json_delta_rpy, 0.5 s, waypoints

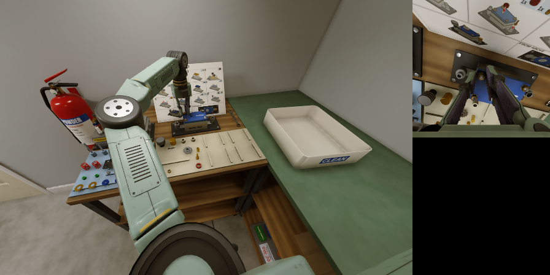R 867 -83 94, 0 0 -100, 23 -97 0, 21. Camera 234 -23 511, 68 -20 -70, -28 -96 0

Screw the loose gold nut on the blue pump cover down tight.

{"arm": {"position": {"x": -0.1, "y": 0.0, "z": 0.8}, "rotation": {"roll": 0.3, "pitch": -0.3, "yaw": 31.4}}}
